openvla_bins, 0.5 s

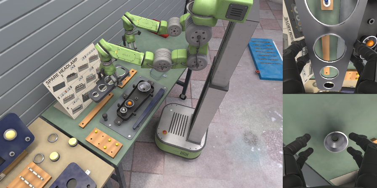R -85 -337 1545, 0 61 79, 45 71 -54, 82, tips 19 -49 147, 18 49 146, -18 49 147, -18 -49 147. L -191 -79 1244, 0 62 79, 83 44 -34, 91, tips 19 54 147, 18 -53 147, -18 -51 147, -18 52 146. Base. Camera 1094, 0 -61 -79

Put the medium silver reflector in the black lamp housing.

120 140 119 129 126 126 167 128 128 128 128 128 128 128 128 128 128 128 128 128 128 128 128 128 128 155 128 128 128 128 128 128 128 128 128 128 128 128 128 128 128
